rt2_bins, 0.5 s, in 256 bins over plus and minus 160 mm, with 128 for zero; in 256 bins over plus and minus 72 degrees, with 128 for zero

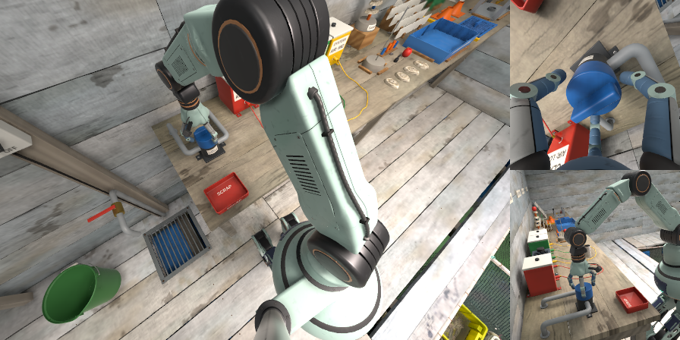R 501 147 115, -1 -2 -100, 90 44 -2, 88, tips 0 -56 147, 43 25 147, -44 25 147. Base. Camera 31 179 645, 40 -22 -89, -48 -88 0

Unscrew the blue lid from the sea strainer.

0 128 128 118 128 128 128 98 128 130 128 130 129 128 126 130 128 128 128 128
